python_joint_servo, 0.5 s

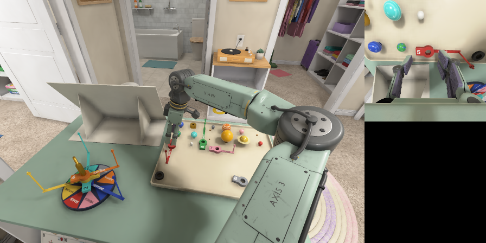R joints 53 107 -92 94 -67 80 142, 764 -4 65, 4 16 -99, -98 21 0, 60. Torso joints 540. Base. Camera 242 -6 533, 79 -6 -61, -7 -100 0
arm.servo_j([0.927, 1.872, -1.598, 1.649, -1.170, 1.388, 2.484])
arm.gripper.move(0.060)
torso.move(0.540)
base.move(0.000, 0.000, 0.000)

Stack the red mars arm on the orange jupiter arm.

arm.servo_j([0.931, 1.868, -1.604, 1.657, -1.174, 1.373, 2.510])
arm.gripper.move(0.061)
